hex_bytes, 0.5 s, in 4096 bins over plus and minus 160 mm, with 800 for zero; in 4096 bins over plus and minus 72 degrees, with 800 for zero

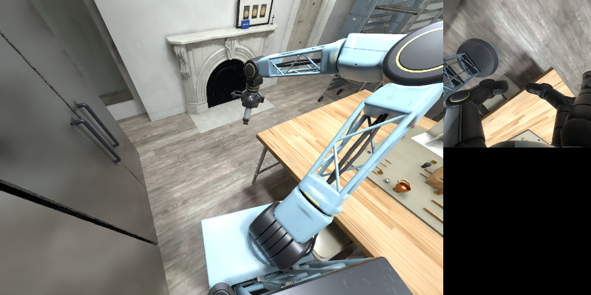R 148 549 668, -1 100 0, 30 0 96, 31, tips 0 -28 158, 30 124 157, 0 26 160, -30 122 159. Base. Camera 1791, 0 77 64, 100 0 0

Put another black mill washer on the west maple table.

7F58057F5800800800CD18008008008008008008008008008008008008DD7E2645
